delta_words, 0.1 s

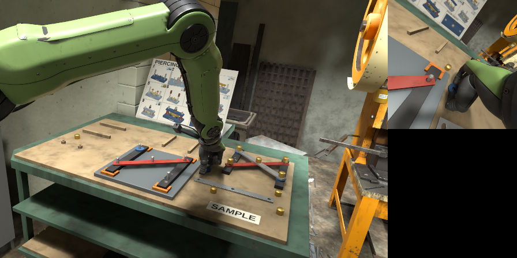R 82 419 792, 0 100 0, 38 0 92, 12, tips 17 27 107, 17 65 108, 6 44 68, -10 40 60. Base. Camera 427, 3 34 94, 99 -10 0

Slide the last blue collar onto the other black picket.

R right 1 up 23 tipaway 0 close 12t500507497i501492497m500500497r500501497 B500500500
